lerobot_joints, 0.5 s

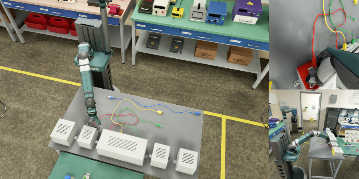R joints -28 55 60 36 -94, 723 317 893, 64 -34 -69, -17 81 -56, 13, tips 19 27 106, 17 67 108, 6 43 74. Torso joints 581. Base. Camera 1361 835 2369, -59 -16 -79, -27 96 0
{"j1.pos": -28.1, "j2.pos": 55.5, "j3.pos": 60.1, "j4.pos": 36.4, "j5.pos": -93.7, "grip.pos": 13, "thumb_x.pos": 19.0, "thumb_y.pos": 27.2, "thumb_z.pos": 105.5, "index_x.pos": 17.3, "index_y.pos": 66.8, "index_z.pos": 107.6, "middle_x.pos": 5.9, "middle_y.pos": 43.1, "middle_z.pos": 74.2, "t1.pos": 580.7, "forward.pos": 0.0, "left.pos": 0.0, "turn_left.pos": 0.0}

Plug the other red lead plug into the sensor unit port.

{"j1.pos": -28.7, "j2.pos": 53.2, "j3.pos": 64.7, "j4.pos": 32.2, "j5.pos": -87.8, "grip.pos": 17, "thumb_x.pos": 12.0, "thumb_y.pos": 23.4, "thumb_z.pos": 106.5, "index_x.pos": 17.1, "index_y.pos": 66.2, "index_z.pos": 107.4, "middle_x.pos": 5.7, "middle_y.pos": 43.4, "middle_z.pos": 74.1, "t1.pos": 580.7, "forward.pos": 0.4, "left.pos": 0.0, "turn_left.pos": -0.2}
